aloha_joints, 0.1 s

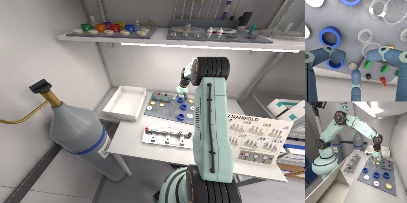R joints 36 42 80 8 52 -79, 499 -337 129, 7 3 -100, 78 62 8, 40, tips 0 -28 132, 24 14 132, -24 14 132. Torso joints 318. Base. Camera 40 170 724, 63 -35 -69, -48 -87 0
[0.622, 0.739, 1.391, 0.146, 0.915, -1.374, 0.28, 0.000, -0.028, 0.132, 0.024, 0.014, 0.132, -0.024, 0.014, 0.132, 0.318, 0.000, 0.000, 0.000]

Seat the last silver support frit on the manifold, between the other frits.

[0.620, 0.899, 1.113, 0.155, 1.004, -1.426, 0.28, 0.000, -0.028, 0.132, 0.024, 0.014, 0.132, -0.025, 0.014, 0.132, 0.318, 0.000, 0.000, 0.000]
